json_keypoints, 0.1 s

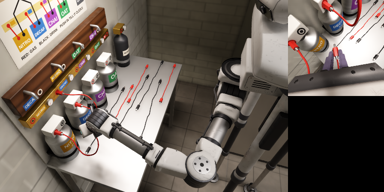R 774 240 209, 46 -28 -84, -60 -80 -6, 17. Base. Camera 356 671 987, 25 -64 -73, -95 -32 -4
{"arm": {"points": [718.3, 274.2, 310.2, 784.9, 255.0, 210.4, 763.0, 225.8, 208.2]}, "base": [0.0, 0.0, 0.000]}

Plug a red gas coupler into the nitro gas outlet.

{"arm": {"points": [729.9, 297.0, 349.7, 797.0, 278.0, 251.6, 787.6, 260.4, 250.6]}, "base": [0.1, 0.0, 0.000]}
